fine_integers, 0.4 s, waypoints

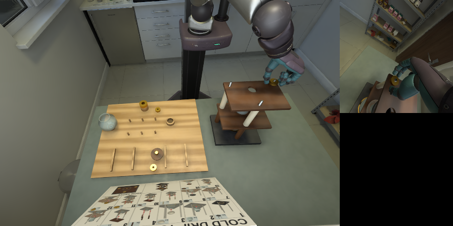R 576 172 275, 0 0 -100, 10 99 0, 32, tips 15 23 124, 24 70 125, 6 71 126, -10 41 66, -21 40 59. Base. Camera 957 -191 662, -58 -2 -82, 5 100 -5
57608,17156,27496,1594,31344,-46,3233,1458,2330,12414,2354,7028,12528,620,7098,12562,-961,4055,6596,-2104,3956,5931,0,0,0

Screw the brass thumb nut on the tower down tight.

57644,17162,27424,1544,31344,-16,2386,1458,2730,12414,2354,6528,12528,620,6498,12562,-962,4056,6596,-2083,3958,5944,4,-21,2
